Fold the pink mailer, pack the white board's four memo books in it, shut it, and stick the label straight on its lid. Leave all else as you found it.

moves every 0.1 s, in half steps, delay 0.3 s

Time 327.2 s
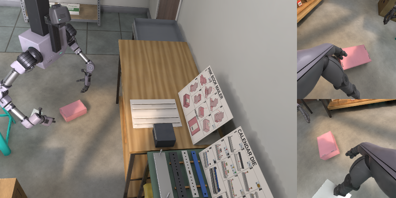C547 R347947579461568562589546506096t516492623i526604625m505606625r489540566l473538559e281861565 L397947681427568493450454574096t515512623i526394624m505394625r484393622l460398603e368861742

B498502495
B497503493
B496504492
B495506490
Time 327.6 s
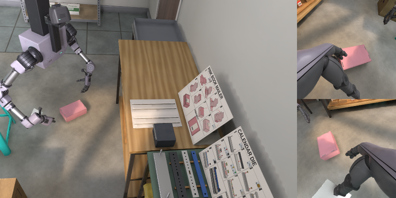C547 R347947579461568562589545506096t516492623i526604625m505606625r489540566l473538559e280861566 L398947681427568493450455574096t515512623i526394624m505394625r484393622l460398603e368861743

B495507489
B495507487
B494507486
B494507485
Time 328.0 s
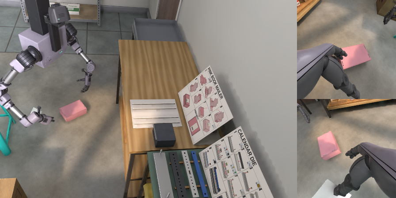C547 R344947582463568563589546503096t516492623i526604625m505606625r489540566l473538559e277861571 L398947683427568495452454575096t515512623i526394624m505394625r484393622l460398603e371861745

B493508485
B493508486
B494508486
B495507486
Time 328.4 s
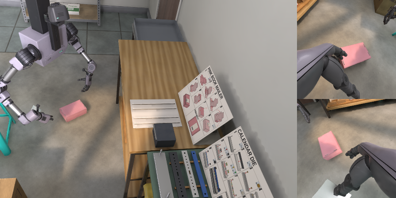C547 R341947587466568565589545499096t516492623i526604625m505606625r489540566l473538559e273861578 L399947684427568498456454577096t515512623i526394624m505394625r484393622l460398603e374861748

B494507487
B495506489
B496505491
B497504492
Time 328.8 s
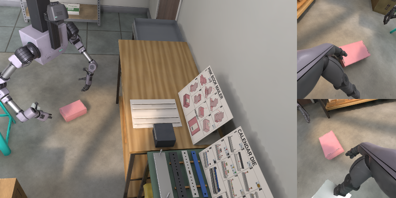C547 R338947591468568566589546496096t516492623i526604625m505606625r489540566l473538559e270861584 L399947687427568501459454579096t515512623i526394624m505394625r484393622l460398603e377861751

B497503494
hold
B499501499
L499500498 B500501498
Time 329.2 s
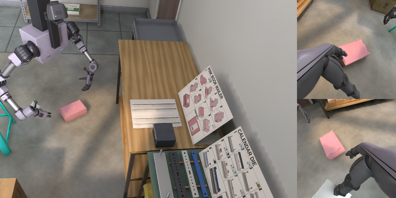C547 R336947594470568567589546493096t516492623i526604625m505606625r489540566l473538559e268861589 L400947688427568503461454580096t515512623i526394624m505394625r484393622l460398603e380861753

B499501497
B498502495
B496504493
B496505491
